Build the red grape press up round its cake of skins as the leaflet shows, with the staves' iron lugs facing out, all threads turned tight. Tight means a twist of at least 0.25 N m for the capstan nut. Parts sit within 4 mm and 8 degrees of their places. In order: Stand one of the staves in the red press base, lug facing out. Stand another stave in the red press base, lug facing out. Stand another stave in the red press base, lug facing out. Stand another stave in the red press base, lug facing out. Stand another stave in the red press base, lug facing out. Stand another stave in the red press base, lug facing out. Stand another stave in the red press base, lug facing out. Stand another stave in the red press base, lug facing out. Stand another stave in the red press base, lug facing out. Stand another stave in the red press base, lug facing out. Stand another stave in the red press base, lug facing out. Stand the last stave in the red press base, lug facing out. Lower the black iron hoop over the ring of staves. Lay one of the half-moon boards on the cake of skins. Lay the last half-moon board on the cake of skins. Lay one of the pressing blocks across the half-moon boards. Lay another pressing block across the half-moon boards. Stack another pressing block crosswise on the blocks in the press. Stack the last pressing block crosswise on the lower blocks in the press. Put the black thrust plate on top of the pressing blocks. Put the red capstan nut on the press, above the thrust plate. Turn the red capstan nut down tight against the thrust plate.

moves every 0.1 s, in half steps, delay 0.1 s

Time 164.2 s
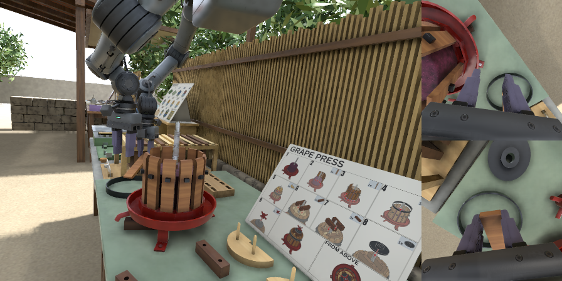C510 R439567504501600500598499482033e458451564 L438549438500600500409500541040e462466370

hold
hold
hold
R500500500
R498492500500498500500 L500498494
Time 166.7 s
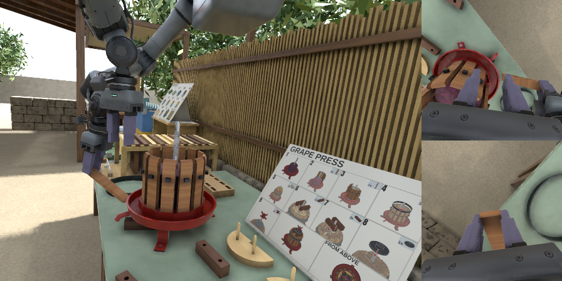C510 R411566441479598505520500598033e429469510 L448532404500600500409500541040e452436336

R502542500
R512550497498500494500
R537544493495500484500
R555534488494500477500
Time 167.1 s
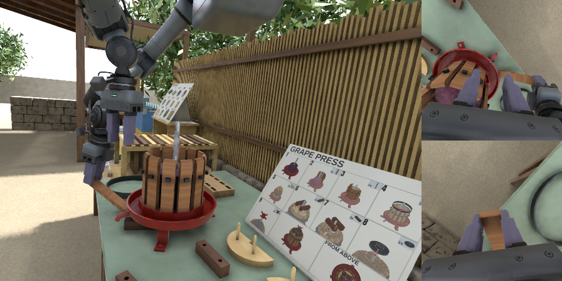C510 R413575441481598504520500598033e431471507 L448532404500600500409500541040e452436336

R563532488494500474500
R553526490496500478500
R528512494499500488500
R506502498
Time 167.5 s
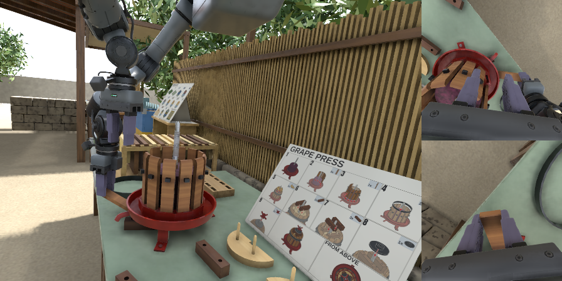C510 R425582439498600500520500598033e435474504 L448532404500600500409500541040e452436336

hold
hold
hold
hold
R500498500 L502500498
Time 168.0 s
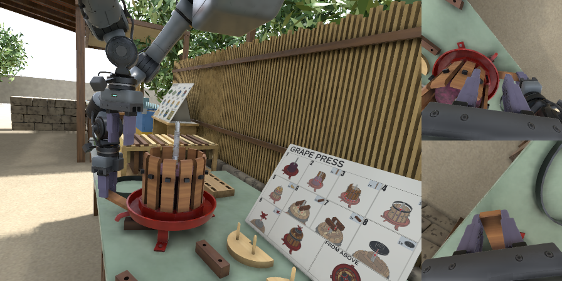C510 R426583438500600500520500598033e435475504 L448532404500600500409500541040e452436336

hold
hold
hold
R526514494497500486500
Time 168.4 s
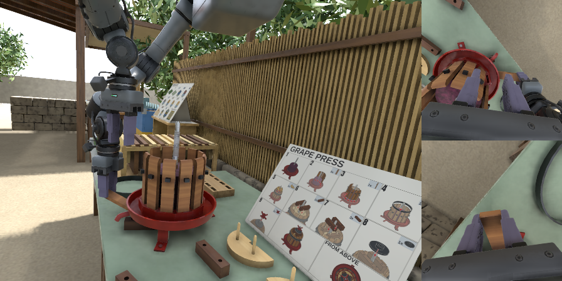C510 R426583438500600500520500598033e435475504 L448532404500600500409500541040e452436336

R553528490494500474500
R557530488494500470500 L500500500
R547528491494500472500
R541526491494500472500
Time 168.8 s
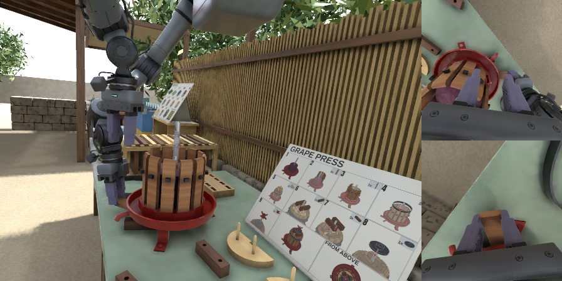C510 R436588436518598497520500598033e437477500 L448532404500600500409500541040e452436336

R537524491494504474500
R516514495495516484500
R494506500499528492500
R480502505500534496500
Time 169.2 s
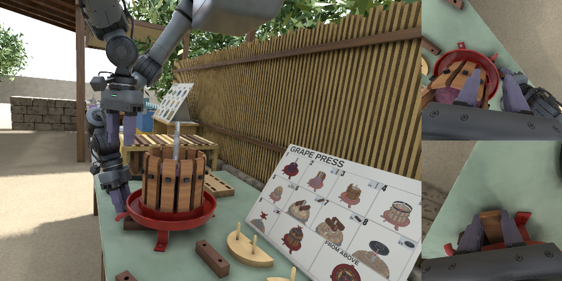C510 R441592435533594490528500596033e440478493 L448532404500600500409500541040e452436336

R474500502498536500500
R474500502498536500500
R476500504500534500500
R478494502504526504500
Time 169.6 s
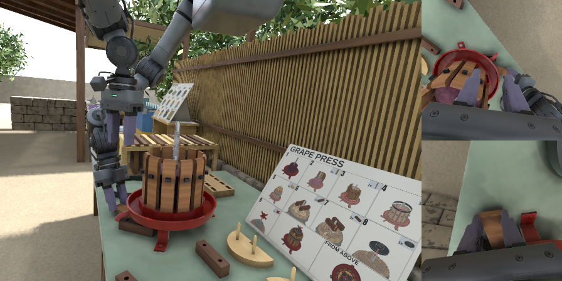C510 R436593436530594481553500585033e441479498 L448532404500600500409500541040e452436336

R482490505507516511500
R481480511513506519500
R479470517518502525500
R477466518522500528500
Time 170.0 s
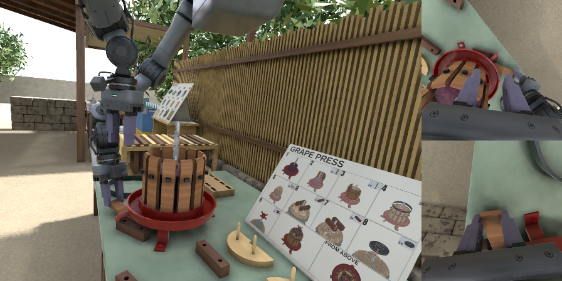C510 R431589437517597486562500579033e442479505 L448532404500600500409500541040e452436336

R477464518524500528500
R475462520522500528500
R470460522522500528500
R462466529518500523500
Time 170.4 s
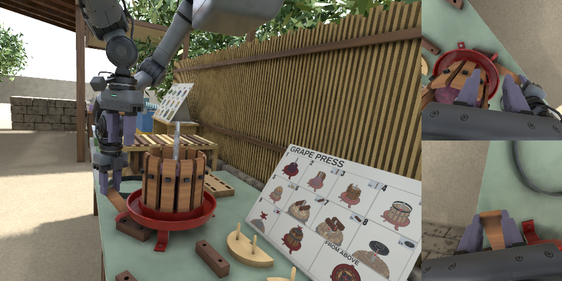C510 R426581442496600503562500578033e441478509 L448532404500600500409500541040e452436336

R455472535515500517500
R457466535509500511500
R466454524506500506500
R481452513
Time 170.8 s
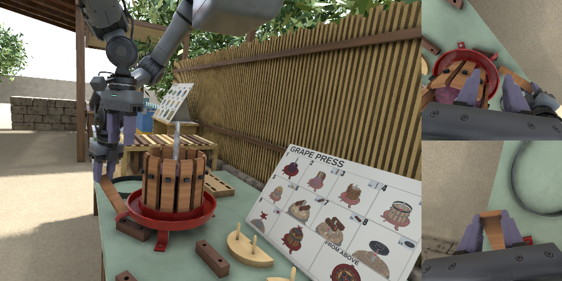C510 R417573449484598512562500579033e439476512 L448532404500600500409500541040e452436336

R496458504
R500476502
hold
hold
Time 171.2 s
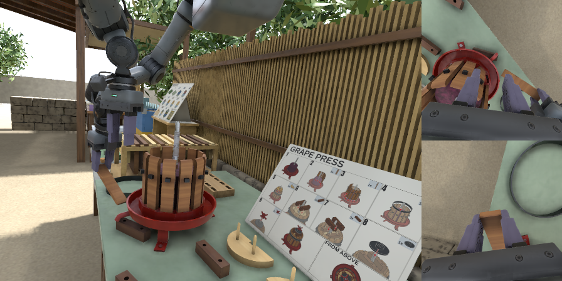C510 R415566450483598513562500578033e439476514 L448532404500600500409500541040e452436336

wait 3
R502500498
hold
hold
R502500500
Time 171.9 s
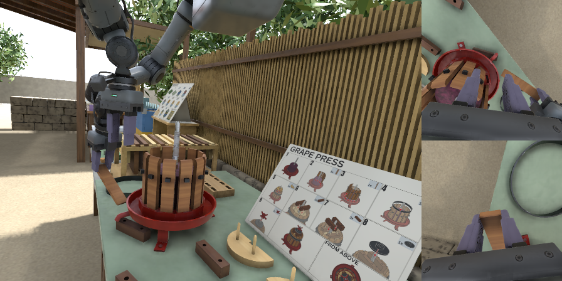C510 R415566450483598513562500578033e439476514 L448532404500600500409500541040e452436336

hold
hold
R500480500
R498458496498498498500
R493446479496500494500e487496479
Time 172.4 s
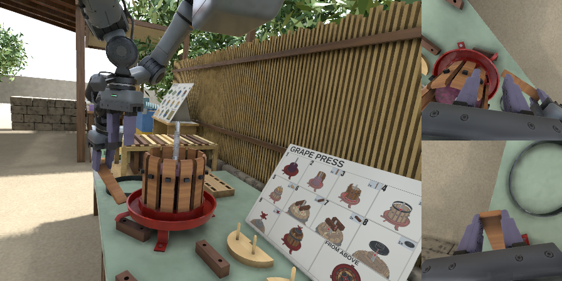C510 R416564450483598513562500579033e439476514 L448532404500600500409500541040e452436336

R487440457493500491500e451472460
R481442434491500487500e421448448
R475448426491500485500e424442439
R476452418489500485500e438446435
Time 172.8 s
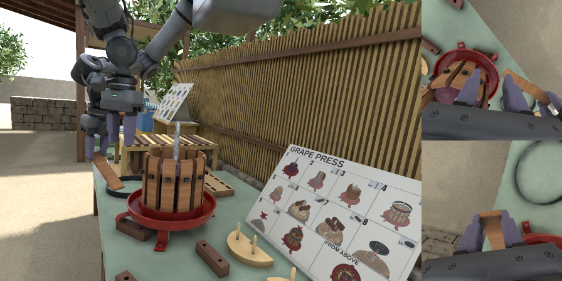C510 R413552441489599508561500579033e430470507 L448532404500600500409500541040e452436336

R478456418489500485500e446446438
R480466436493500489500e457452451
R485476459496500494500e472464466
R495488482e487480485
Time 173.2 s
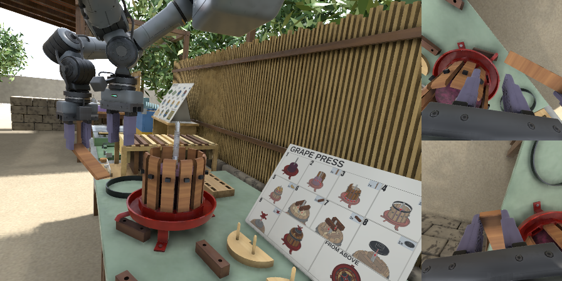C510 R408542425499600501561500579033e418459494 L448532404500600500409500541040e452436336

R498496494498500500500e496492498
hold
hold
hold
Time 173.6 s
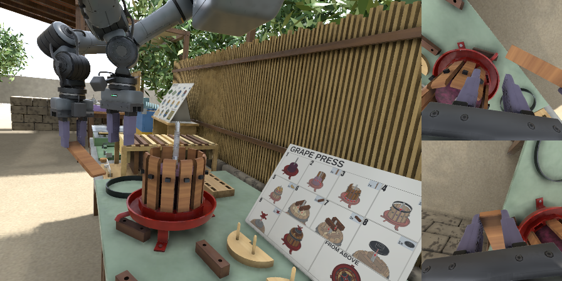C510 R407541422500600500561500579033e416456492 L448532404500600500409500541040e452436336

B500501498
B500503493
B500505488
B501507484
B501510479
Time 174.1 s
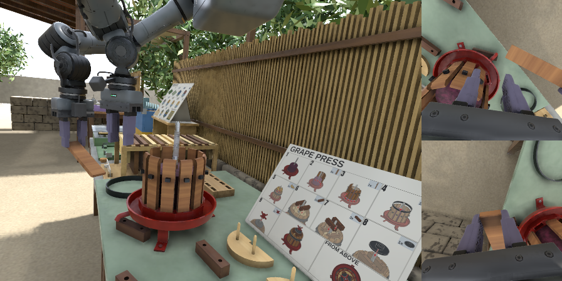C510 R407541423500600500563500578033e418456493 L447532404500600500409500542040e450436336

B501512473
B502513469
B502515465
B502517460
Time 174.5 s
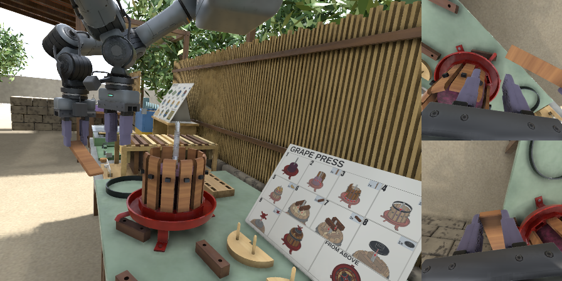C510 R407541426500600500568500573033e423456496 L446532404500600500412500548040e443436336

B503519455
B503521451
B503523448
B504524444
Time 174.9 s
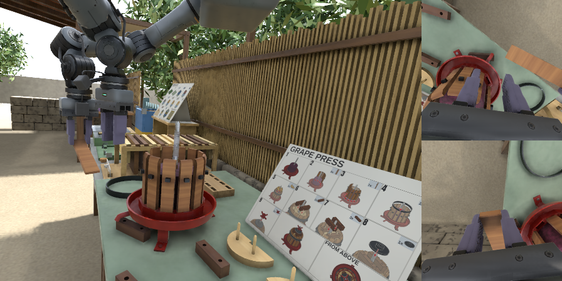C510 R407541433500600500578500562033e432456499 L442532406500600500421500561040e430436338

B504526440
B504527437
B504528434
B505530431
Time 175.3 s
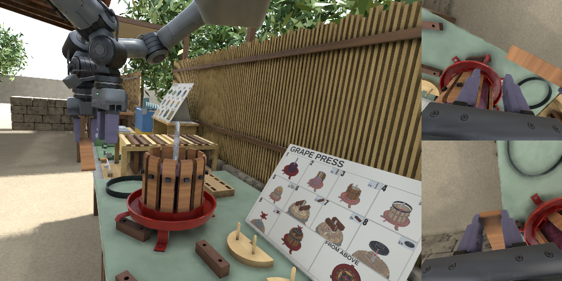C510 R408541440500600500588500547033e445456501 L437532407500600500433500574040e414436343

B505531428
B506532425
B506533423
B506533422
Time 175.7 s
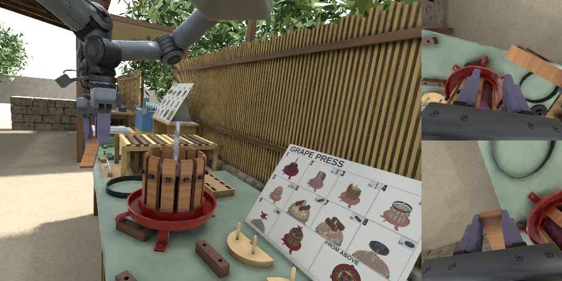C510 R411541449500600500597500526033e460456500 L433532411500600500451500587040e395436354

B506534420
B506535418
B506535417
B506535417
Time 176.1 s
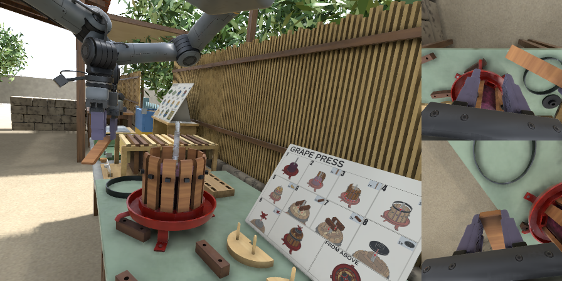C510 R417541458500600500600500501033e478456496 L428532416500600500475500597040e378436370

B506536416
B506536416
B506536415
B507536416
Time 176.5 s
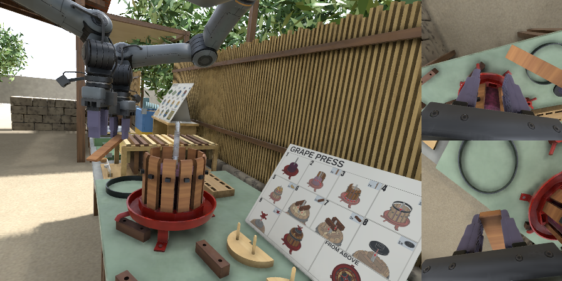C510 R426541466500600500597500475033e494456486 L425532422500600500501500600040e365436391

B507536417
B506535418
B506534419
B506534421
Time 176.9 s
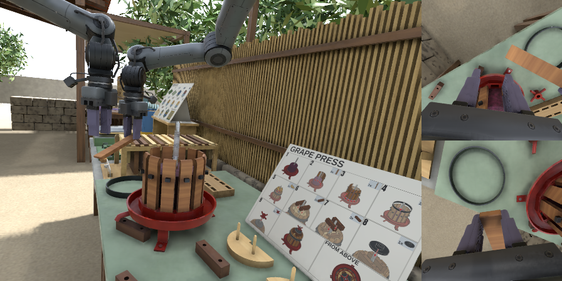C510 R435541471500600500587500451033e506456473 L424532429500600500526500596040e357436414

B505534422
B505533424
B505531427
B505530429
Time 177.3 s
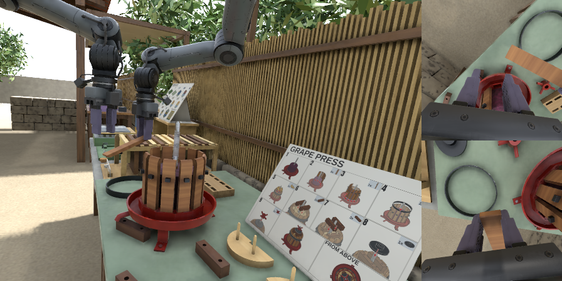C510 R446541473500600500573500432033e515456458 L424532435500600500549500587040e356436437

B505529432
B505528436
R500500500 B504526439
B503524442
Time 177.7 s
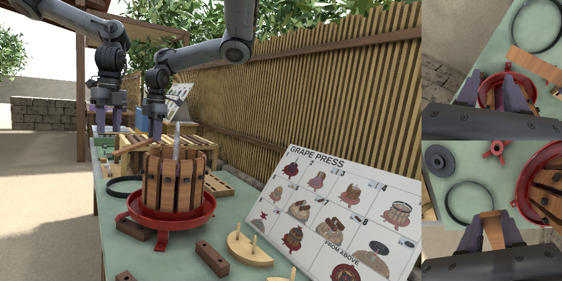C510 R455541473500600500557500418033e519456444 L426532440500600500566500575040e360436457

B503523446
B503522450
B503520454
B503518458
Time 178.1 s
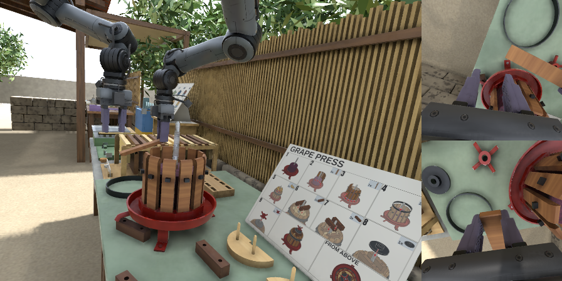C510 R462541472500600500542500409033e521456432 L428532444500600500578500563040e365436471

B502516463
B502514467
B502512472
B501510477
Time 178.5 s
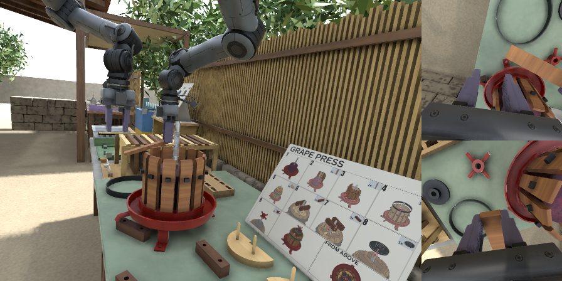C510 R467541470500600500531500405033e520456423 L430532447500600500585500553040e371436481

B500508482
B500506486
B501504491
hold
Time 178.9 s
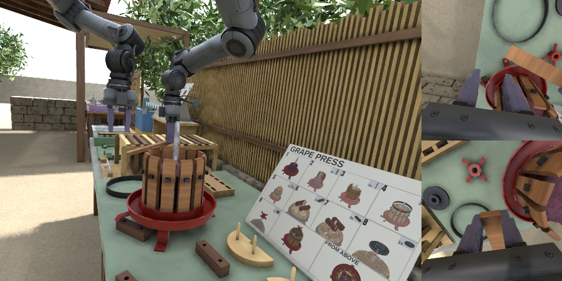C510 R469541469500600500525500403033e520456419 L430532448500600500588500548040e374436486

hold
hold
hold
hold
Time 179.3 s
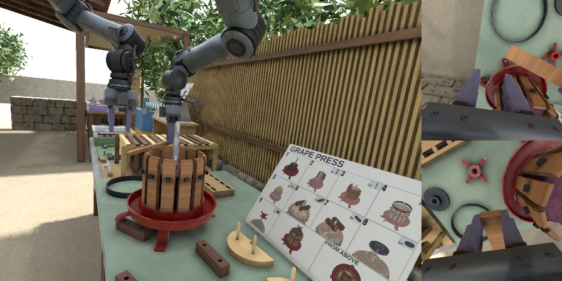C510 R470541469500600500525500403033e520456419 L431532448500600500588500547040e374436487

R500476500e508484509 L483498507
R500454493e520466515 L464494515
R495446465e536456510 L445490525
R493450428e545452503 L434490527
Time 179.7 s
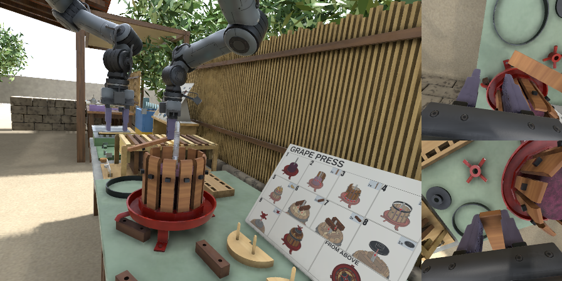C510 R470537469500600500524500403033e522453420 L428531449500600500588500547040e370435487

R487466405e545454499 L443494519
R489482397e538456499 L463496513
R489492394e528456503 L483496507
R489496394e518456509
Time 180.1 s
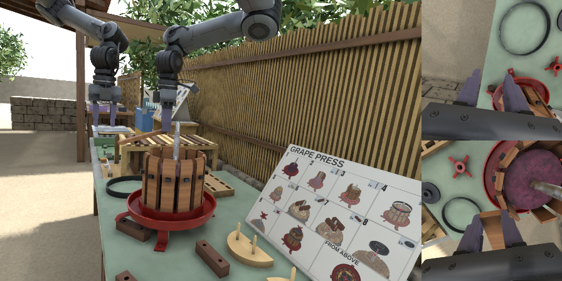C510 R467528449500600501525501403033e531442420 L415529454500600500588500547040e356432488

R486498394e508458516 L500500500500500500500
R486498394498502501500e496460522
R487498395498512501500e490478517
R489498394496526501500e487506506
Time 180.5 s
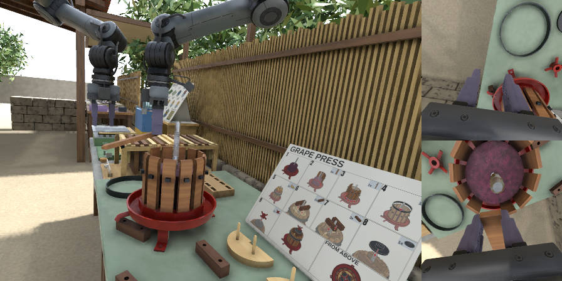C510 R465527426500600501524500403033e533433424 L415529455500600500588500547040e355431488

R488500392494544502500e478510510
R486502394493562500500e475524510
R487504395492572498500e476546497
R486506394492578498500e468546500
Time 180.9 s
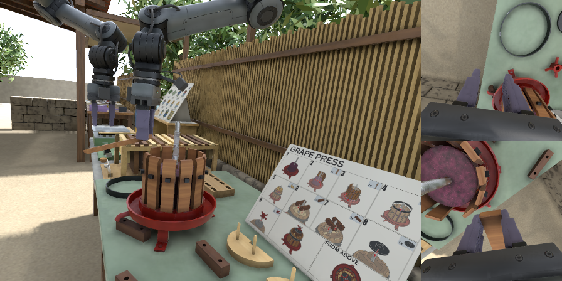C510 R462527402499600497491497400033e529436426 L415529455500600500588500547040e355431488

R486510396492582498500e459540503
R487514398491582497500e463554491
R488518400489582495500e471568471
R487526402488582493500
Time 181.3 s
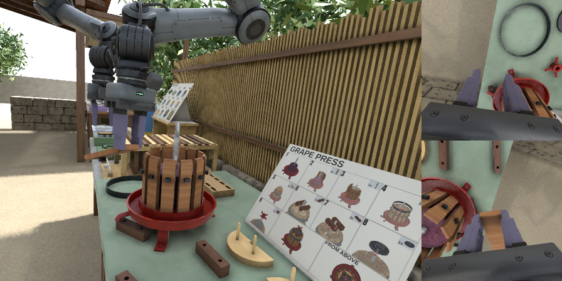C510 R459530379498600492436492424033e521447425 L414529455500600500588500547040e355431488

R488544414490582492500e513578422
R490562425490580492500e554578372
R493580442490576492500e582558342
R499594467492572491500e578530344
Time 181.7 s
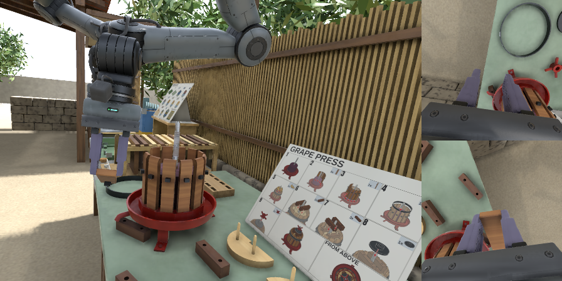C510 R456539359496599485403493477033e524464407 L414529455500600500588500547040e355431488

R507596507494558492500e557510377
R513588537496544493500e531504414
R512566543499524498500e512502461
R508544533e501500494
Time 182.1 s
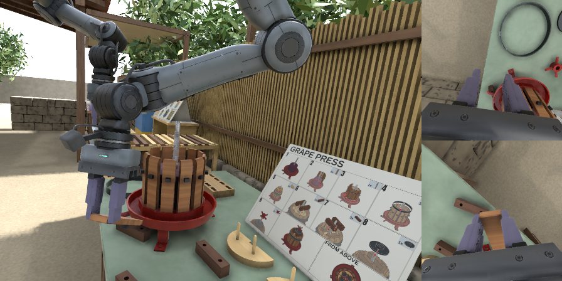C510 R457558357496598481402500518033e536469380 L415529455500600500588500547040e355431488

R503532519e496502505
R500530507e492504506
R499540503e488508503
R499546503e485510503
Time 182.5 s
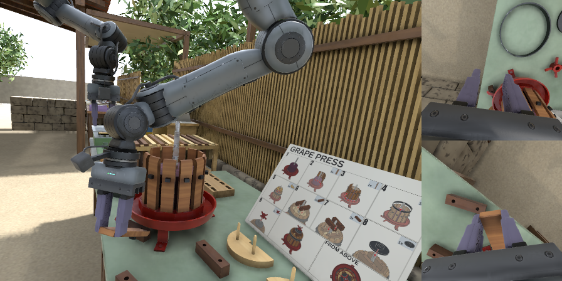C510 R459569362495598481403500525033e535470379 L415529455500600500588500547040e355431488

R499530503e489508502
Re497502502
hold
hold
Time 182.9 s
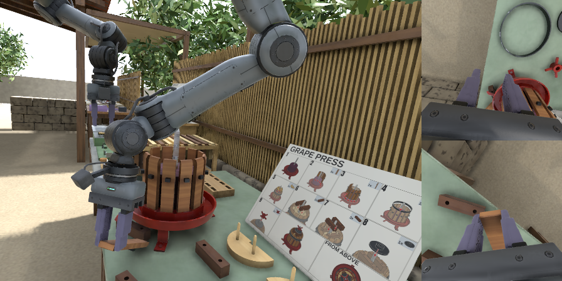C510 R459575363495598481403500525033e533471380 L414529455500600500588500547040e355431488

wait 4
R501498502
hold
hold
hold
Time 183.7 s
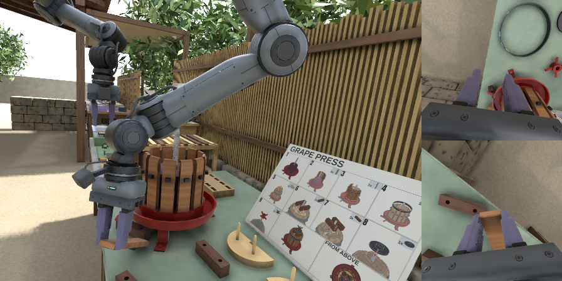C510 R459575363495598482403500525033e533471380 L415529455500600500588500547040e355431488

R508514526509502496500
R514528553520502494500
R516532564527500494500e494496523
R515532562530500494500e493500519
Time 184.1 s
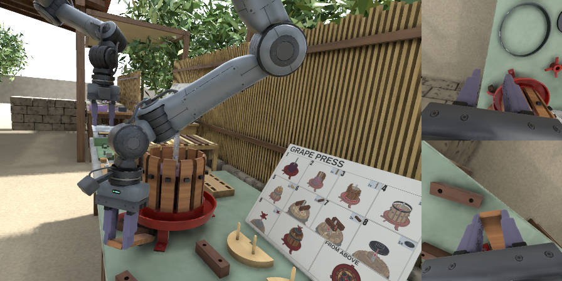C510 R461579370498600491403500525033e533471381 L415529455500600500588500547040e355431488

R516536559533500492500e491506504
R515536555534500489500e483514499
R512532547532500490500e474516505
R510528544532500493500e468518510
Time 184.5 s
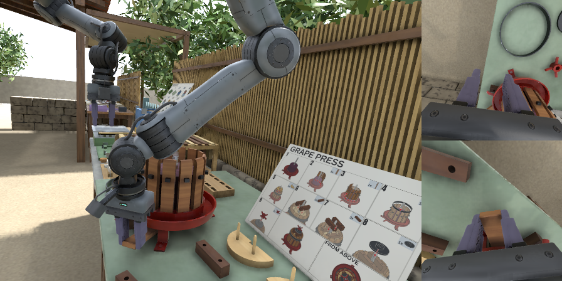C510 R464587383505599515403501525033e530473383 L415529455500600500588500547040e355431488

R507526539529500493500e461522507
R501522533524504493500e460524498
R487512528517508496500e470522484
R477502523506512498500e479518476
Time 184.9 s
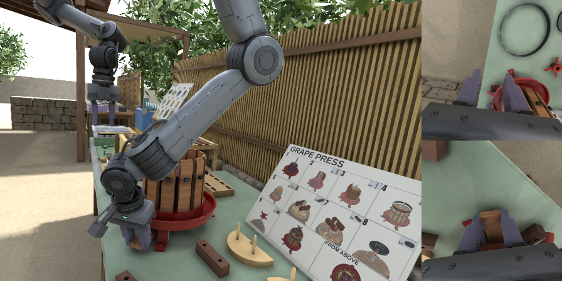C510 R465592391510593534404500527033e523477384 L414529455500600500588500547040e355431488

R473500521502516499500
R473500521500516500500
R474500522500516500500
R478500522500514500500
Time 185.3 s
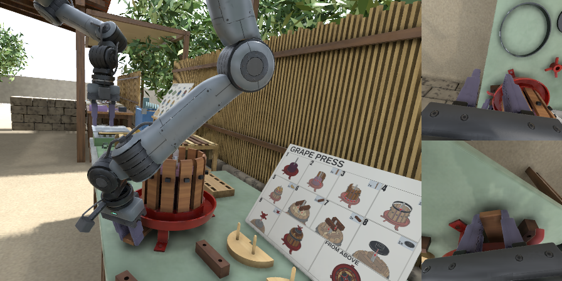C510 R459592396514593534408500538033e518481379 L414529455500600500588500547040e355431488

R481498515499510503500
R485494503495508503500
R486486483486504507500
R479476466476500511500
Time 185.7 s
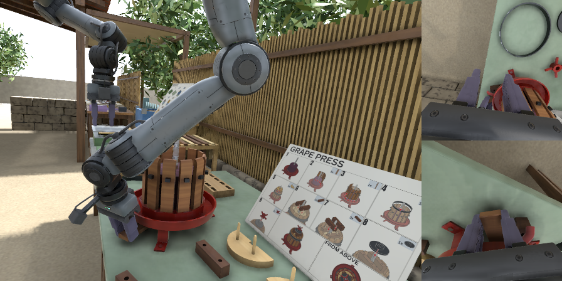C510 R455591398515594530411500545033e515482377 L414529455500600500588500547040e355431488

R477470455473500513500
R474468450472500516500e523496437
R472466444470500516500e510498433
R471464442471500515500
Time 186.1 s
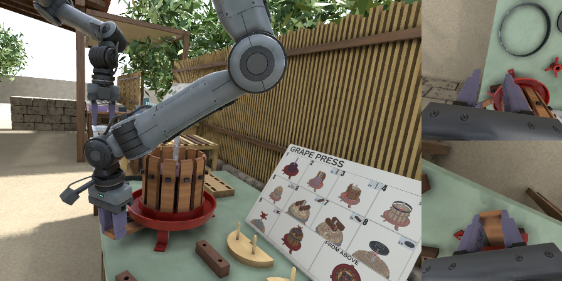C510 R450585388504600509411500545033e521481365 L414529455500600500588500547040e355431488

R469466439473500513500
R470466438473500513500
R475454449479500512500
R481444465486500507500e480500448
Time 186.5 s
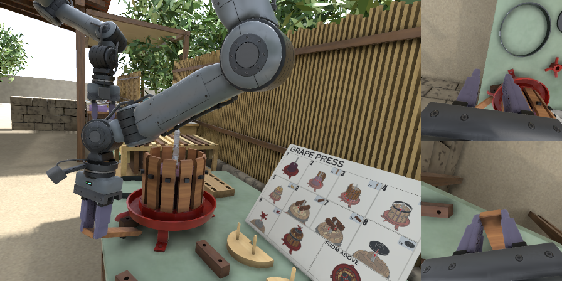C510 R443576374493599488411500546033e519482349 L414529455500600500588500547040e355431488

R491446482492500503500e482500462
R497456495e483498471
R500476500e489498483
Re493500497
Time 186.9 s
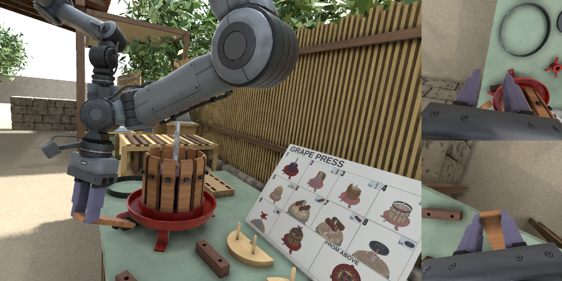C510 R441565371491598483411500546033e515481339 L415529455500600500588500547040e355431488

hold
R500500500
hold
R500496500500498500500
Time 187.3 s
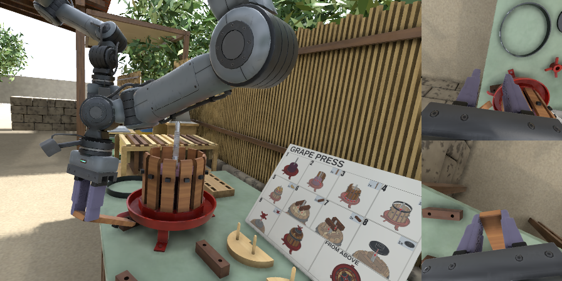C510 R441565371491598483411500546033e515481339 L415529455500600500588500547040e355431488

R502478499500496500500
R510460493500490500500
R544460475500474500500e513482469
R580470458502458499500e560466486
